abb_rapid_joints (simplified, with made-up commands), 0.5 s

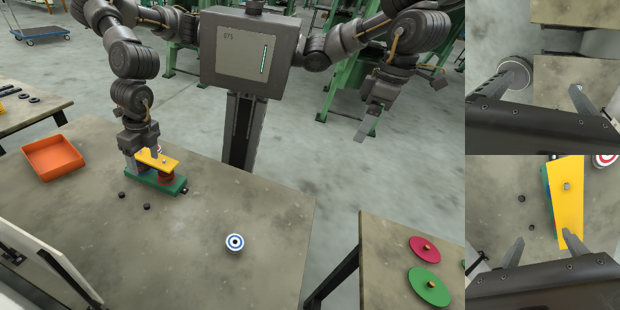R joints 109 16 -118 88 -66 16 79, 581 -160 143, 5 1 -100, -99 13 -4, 76. L joints 152 45 -138 112 -77 37 -142, 438 388 339, 0 0 -100, 96 -28 0, 110. Torso joints 706. Base. Camera 984 184 612, -74 -16 -65, -28 95 10
T_ROB_R: MoveAbsJ [108.8,16.2,-118.2,88.3,-66.4,16.4,79.1], v10, fine, tool0;
T_ROB_R: g_MoveTo 76.3;
T_ROB_L: MoveAbsJ [152.1,44.6,-138.5,112.4,-76.7,37.3,-142.3], v10, fine, tool0;
T_ROB_L: g_MoveTo 110.0;
Set_torso [706.2];
Set_base [0.0,0.0,0.0];

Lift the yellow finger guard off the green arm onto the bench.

T_ROB_R: MoveAbsJ [109.7,21.6,-115.8,101.6,-68.9,14.8,84.8], v150, fine, tool0;
T_ROB_L: MoveAbsJ [151.9,44.6,-138.6,112.0,-76.7,37.3,-142.6], v10, fine, tool0;
Set_base [-0.1,0.0,0.0];
